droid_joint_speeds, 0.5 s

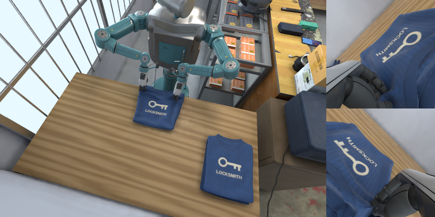R joints 105 38 -111 133 41 -80 104, 450 -124 52, 0 0 -100, 100 1 0, 0, tips 12 39 125, 22 48 125, 2 51 124. L joints 102 33 -114 131 38 -82 109, 443 107 28, 0 0 -100, -100 -1 0, 12, tips 15 -30 124, 21 -59 125, 4 -55 126. Torso joints 227. Base. Camera 1117 143 1045, -48 -9 -87, -25 97 4

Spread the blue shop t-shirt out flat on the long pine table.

[0.00, 0.00, 0.00, 0.00, 0.00, 0.00, 0.00, 1.00, 0.000, 0.000, 0.000, 0.000, 0.000, 0.000, 0.000, 0.000, 0.000, 0.00, 0.00, 0.00, 0.00, 0.00, 0.00, 0.00, 1.00, 0.001, -0.015, 0.000, 0.000, 0.016, -0.001, 0.000, 0.013, 0.000, 0.000, 0.000, 0.000, 0.000]
